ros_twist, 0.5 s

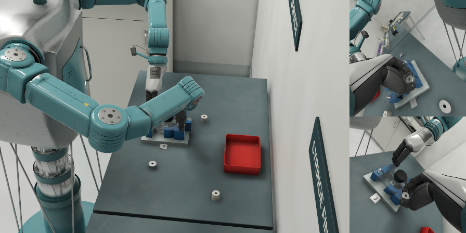R 472 -43 72, 0 0 -100, -15 99 0, 16, tips 17 31 124, 24 63 125, 7 63 125. L 368 47 72, 1 1 -100, -8 100 1, 17, tips 15 -31 124, 24 -63 125, 6 -62 125. Base. Camera 600 -1296 1062, -9 79 -61, 99 12 0

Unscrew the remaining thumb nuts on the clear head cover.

right_twist: {linear: {x: 0.000, y: 0.002, z: 0.000}, angular: {x: -0.01, y: 0.01, z: 1.77}}
right_gripper: {position: 0.001}
right_thumb: {thumb_x: 0.000, thumb_y: 0.000, thumb_z: 0.000}
right_index: {index_x: 0.000, index_y: 0.000, index_z: 0.000}
right_middle: {middle_x: 0.000, middle_y: 0.000, middle_z: 0.000}
left_twist: {linear: {x: -0.001, y: -0.001, z: 0.000}, angular: {x: -0.01, y: -0.01, z: 1.76}}
left_gripper: {position: 0.002}
left_thumb: {thumb_x: 0.000, thumb_y: 0.000, thumb_z: 0.000}
left_index: {index_x: 0.000, index_y: 0.000, index_z: 0.000}
left_middle: {middle_x: 0.000, middle_y: 0.000, middle_z: 0.000}
cmd_vel: {linear: {x: 0.000, y: 0.000}, angular: {z: 0.000}}
